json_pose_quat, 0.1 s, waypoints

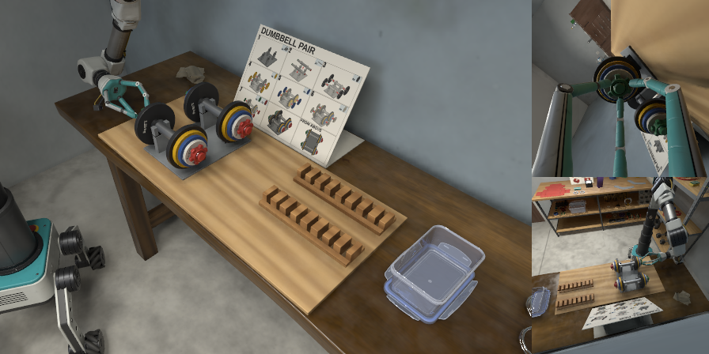R 35 -519 93, -87 -48 -13, 50 -82 -28, 40, tips 0 -27 200, 23 13 199, -23 13 200. Base. Camera -1113 -592 797, 72 -20 -66, -27 -96 0
{"arm": {"position": [0.035, -0.519, 0.093], "rotation": [0.073, 0.695, 0.290, -0.654], "gripper": 0.040, "thumb": [0.000, -0.027, 0.200], "index": [0.023, 0.013, 0.199], "middle": [-0.023, 0.013, 0.200]}, "base": [0.000, 0.000, 0.000]}

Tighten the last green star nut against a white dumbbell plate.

{"arm": {"rotation": [-0.083, 0.607, 0.446, -0.652], "gripper": 0.041, "middle": [-0.024, 0.013, 0.199]}}
